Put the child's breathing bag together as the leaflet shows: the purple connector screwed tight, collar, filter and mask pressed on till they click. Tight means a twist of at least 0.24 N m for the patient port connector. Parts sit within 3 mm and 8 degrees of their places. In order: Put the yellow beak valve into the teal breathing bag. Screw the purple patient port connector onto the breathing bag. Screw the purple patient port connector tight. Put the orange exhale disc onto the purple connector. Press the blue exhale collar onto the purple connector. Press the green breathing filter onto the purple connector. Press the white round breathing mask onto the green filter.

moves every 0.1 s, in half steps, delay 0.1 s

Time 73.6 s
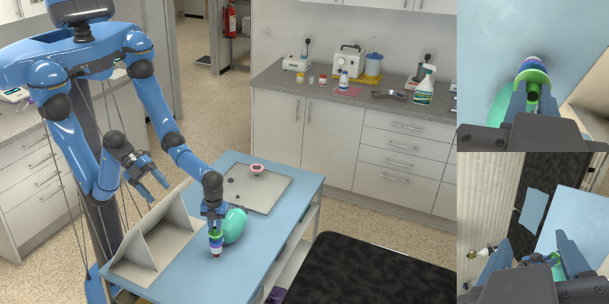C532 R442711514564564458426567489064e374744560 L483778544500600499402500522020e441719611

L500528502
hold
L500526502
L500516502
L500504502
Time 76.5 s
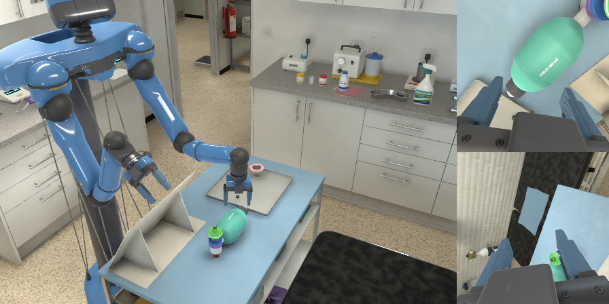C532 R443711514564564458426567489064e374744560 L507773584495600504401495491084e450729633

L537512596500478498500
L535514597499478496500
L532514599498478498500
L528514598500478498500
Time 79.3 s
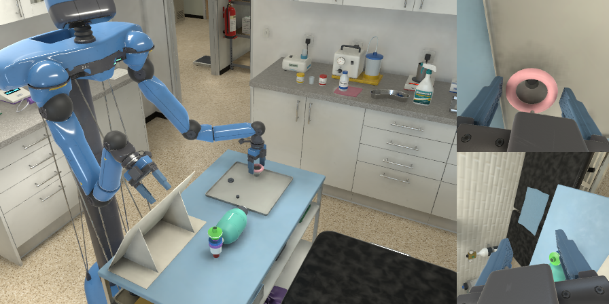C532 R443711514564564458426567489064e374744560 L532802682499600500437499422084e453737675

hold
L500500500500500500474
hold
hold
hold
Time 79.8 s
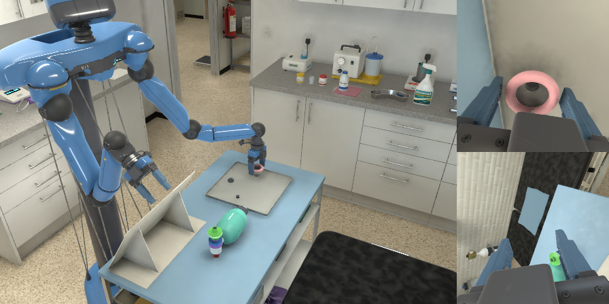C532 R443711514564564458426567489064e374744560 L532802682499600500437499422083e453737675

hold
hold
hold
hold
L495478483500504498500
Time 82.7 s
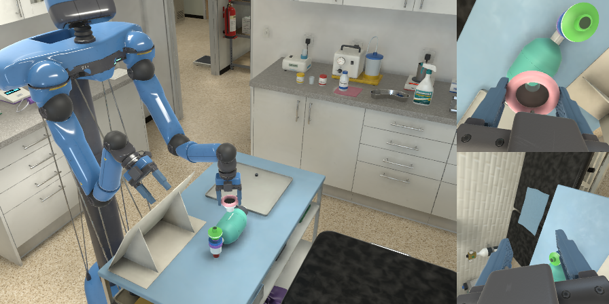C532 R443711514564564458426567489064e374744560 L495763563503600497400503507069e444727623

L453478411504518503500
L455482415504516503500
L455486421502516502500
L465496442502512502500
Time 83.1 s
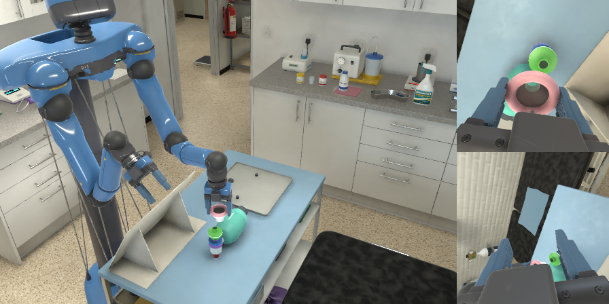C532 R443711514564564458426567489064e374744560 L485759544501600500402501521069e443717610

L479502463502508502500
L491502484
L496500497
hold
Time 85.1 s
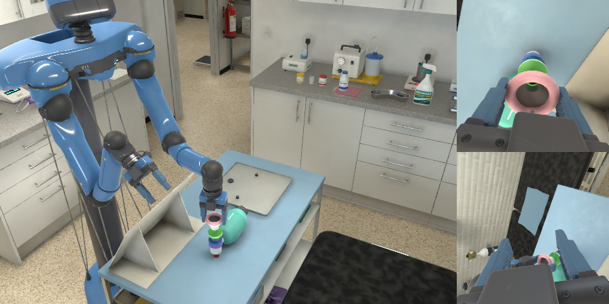C532 R443711514564564458426567489064e374744560 L483766544500600500403500522069e441719611

L498504500
L498506500
L500504500
hold
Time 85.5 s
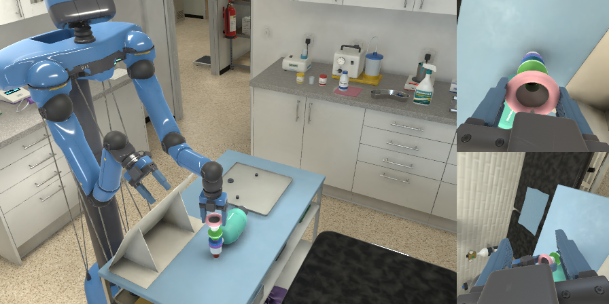C532 R443711514564564458426567489064e374744560 L483767544500600500403499522069e441719611

hold
hold
L500508500
L500516500
L498520502
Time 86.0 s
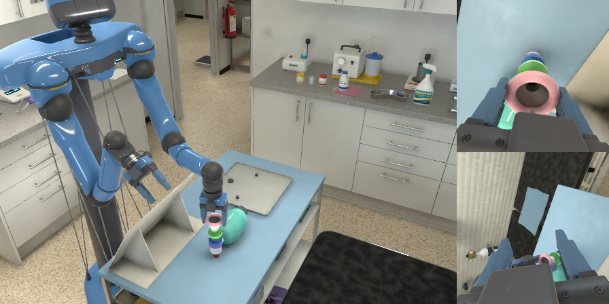C532 R443711514564564458426567489064e374744560 L483769544500600500403500522069e441719611

L498520502
L500522502
L500528502
L500530502
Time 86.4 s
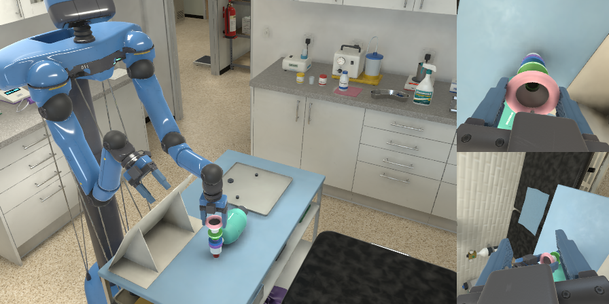C532 R442711514564564458426567489064e374744560 L483770544500600499403500522068e441719611

hold
hold
hold
hold
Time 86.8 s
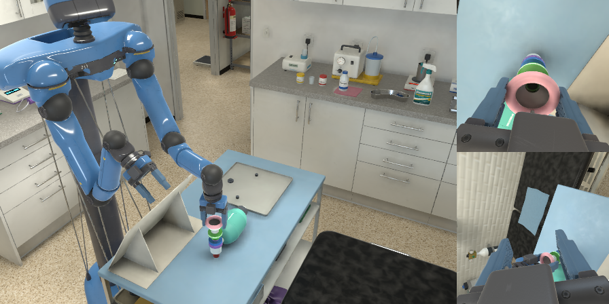C532 R442711514564564458426567489064e374744560 L483771544500600499403500523068e441719611

L500514502
L500504502
L500498502
L500492502
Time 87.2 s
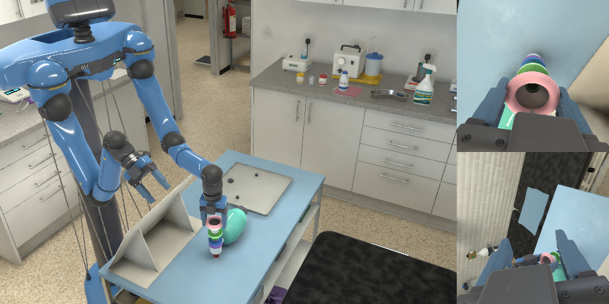C532 R443711514564564458426567489064e374744560 L483771544500600499403500523068e441719611

L498490502
hold
hold
hold
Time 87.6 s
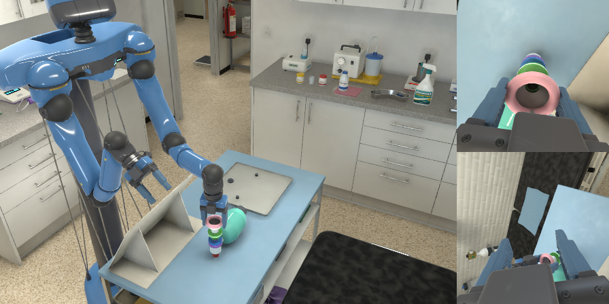C532 R443711514564564458426567489064e374744560 L483770544499600500403499522068e441719611

hold
L502504500
L500508502502500498514
hold
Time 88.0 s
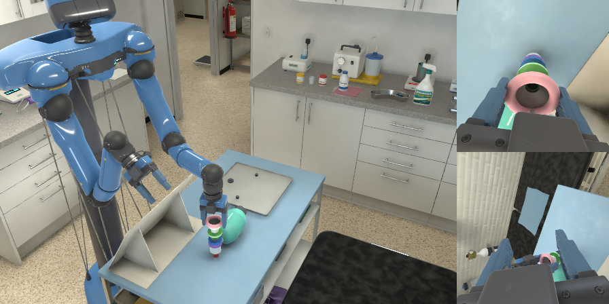C532 R443711514564564458426567489064e374744560 L483770544499600500403499522068e441719611

L500502502
L500502502500500500500
hold
hold
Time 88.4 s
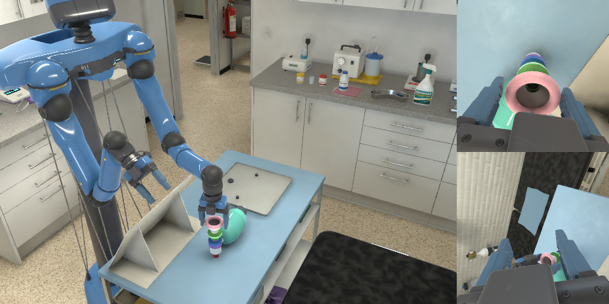C532 R443711514564564458426567489064e374744560 L483771544500600500402500522082e441719611

L500494500
L500472500
L500448502496500497512
L499430506487500493500
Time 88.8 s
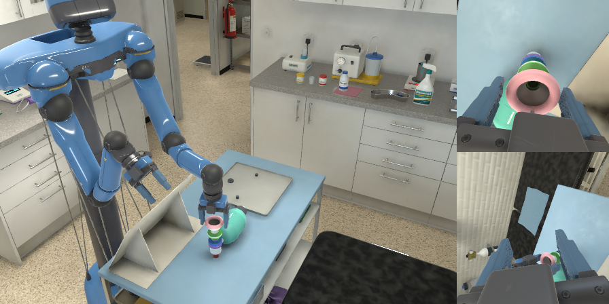C532 R443711514564564458426567489064e374744560 L483767544500600500403500522082e441719611

L496422509480500488500
L493424513475500484500
L488432516473500482500
L488444516475500484500
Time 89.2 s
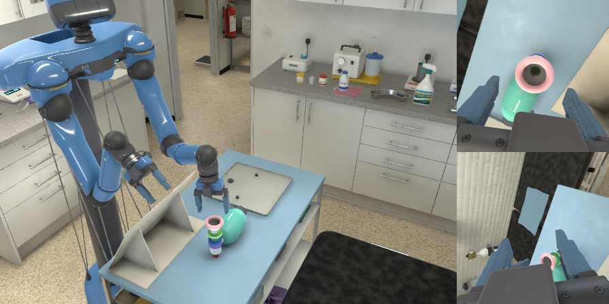C532 R443711514564564458426567489064e374744560 L482750546510598483403514521094e437727618

L489456512478500487500
L494476507487500493500
hold
hold
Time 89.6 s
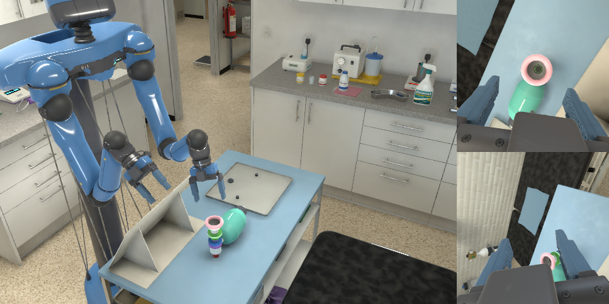C532 R443711514564564458426567489064e374744560 L480743548518594471405524519094e434731622

L500500498
hold
hold
hold
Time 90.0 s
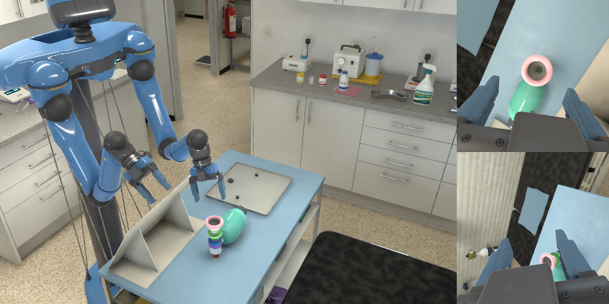C532 R443711514564564458426567489064e374744560 L480743548517594471405523519094e434731622

hold
hold
hold
hold
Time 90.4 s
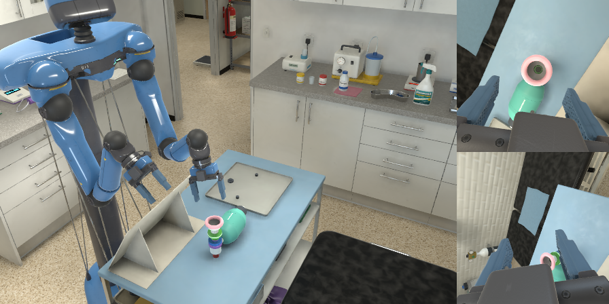C532 R443711514564564458426567489064e374744560 L480743548517594471405523519094e434731622

hold
hold
hold
hold
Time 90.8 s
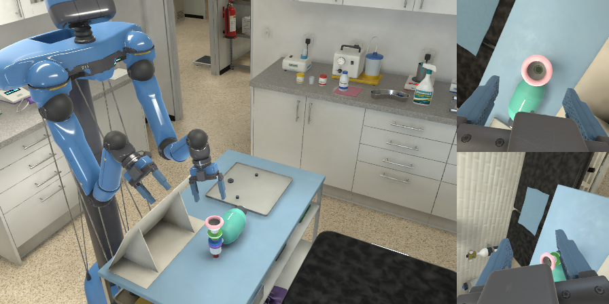C532 R443711514564564458426567489064e374744560 L480743548517594471405523519094e434731622

done
